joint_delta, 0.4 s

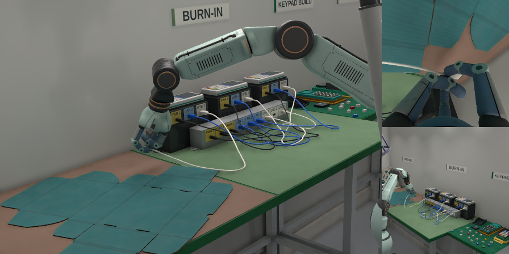R joints -44 39 60 -24 57 44, 536 439 864, 34 5 -94, 93 15 34, 14, tips 0 28 101, 8 2 129, -8 2 129. Torso joints 110. Base. Camera -580 1333 1338, 69 -67 -27, -70 -71 -6

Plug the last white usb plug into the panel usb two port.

R499370633495510520487t500500500i491499494m508499494 B500500500
